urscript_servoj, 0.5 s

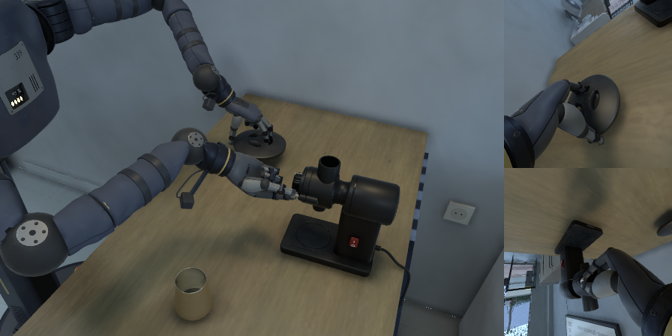R joints 63 24 -73 91 15 -60 -77, 709 -71 168, 98 -20 0, 11 54 -84, 0, tips 14 36 124, 16 57 125, 7 44 66, -10 40 58, -21 40 53. L joints 94 55 -123 108 -147 49 -91, 570 277 48, 8 1 -100, -99 -9 -8, 88, tips 15 8 124, 24 -95 125, 6 -97 126, -10 -42 56, -22 -42 51. Torso joints 731. Base. Camera 730 -697 717, -12 78 -61, 99 17 1
servoj([1.0980, 0.4184, -1.2759, 1.5818, 0.2603, -1.0460, -1.3515]) # right
rq_move(255) # right
set_thumb([0.014, 0.036, 0.124]) # right
set_index([0.016, 0.057, 0.125]) # right
set_middle([0.007, 0.044, 0.066]) # right
set_ring([-0.010, 0.040, 0.058]) # right
set_little([-0.021, 0.040, 0.053]) # right
servoj([1.6422, 0.9667, -2.1438, 1.8787, -2.5574, 0.8468, -1.5949]) # left
rq_move(20) # left
set_thumb([0.015, 0.008, 0.124]) # left
set_index([0.024, -0.095, 0.125]) # left
set_middle([0.006, -0.097, 0.126]) # left
set_ring([-0.010, -0.042, 0.056]) # left
set_little([-0.022, -0.042, 0.051]) # left
set_torso([0.731])
set_base([0.000, 0.000, 0.0000])

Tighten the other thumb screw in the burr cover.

servoj([1.0374, 0.4511, -1.2257, 1.6075, 0.2089, -0.9347, -1.2532]) # right
set_thumb([0.017, 0.047, 0.121]) # right
set_index([0.018, 0.048, 0.122]) # right
set_middle([0.007, 0.045, 0.062]) # right
set_ring([-0.011, 0.042, 0.056]) # right
set_little([-0.022, 0.042, 0.051]) # right
servoj([1.6426, 0.9661, -2.1436, 1.8793, -2.5580, 0.8487, -1.5943]) # left
rq_move(60) # left
set_thumb([0.015, -0.012, 0.127]) # left
set_index([0.024, -0.082, 0.126]) # left
set_middle([0.003, -0.088, 0.126]) # left
set_ring([-0.011, -0.042, 0.056]) # left
set_little([-0.021, -0.041, 0.052]) # left
set_base([0.000, 0.000, -0.0003])
